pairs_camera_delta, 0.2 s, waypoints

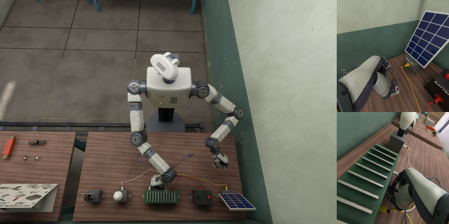R -81 548 1379, 6 63 78, -100 1 7, 0, tips 19 35 106, 19 55 109, 7 45 63, -10 43 55, -22 42 51. L 362 401 1338, -14 85 51, -98 -19 5, 11, tips 17 -28 106, 18 -66 108, 7 -43 74, -10 -40 66, -22 -39 59. Base. Camera 1518, 4 -41 -91

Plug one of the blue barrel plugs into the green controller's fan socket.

R: position x=+0 y=+1 z=-1 rotation rx=+0.1 ry=+0.0 rz=+0.0 grip=-1 thumb thumb_x=+2 thumb_y=+12 thumb_z=-6 index index_x=+3 index_y=-11 index_z=-7 middle middle_x=+0 middle_y=+0 middle_z=-1 ring ring_x=+0 ring_y=+1 ring_z=+0 little little_x=+1 little_y=+0 little_z=+0 | L: position x=+0 y=+0 z=+0 grip=+1 thumb thumb_x=+0 thumb_y=+0 thumb_z=+0 index index_x=+0 index_y=+0 index_z=+0 middle middle_x=+0 middle_y=+0 middle_z=+0 little little_x=+0 little_y=+0 little_z=+0 | base forward=+0 left=+0 turn_left=+0.0
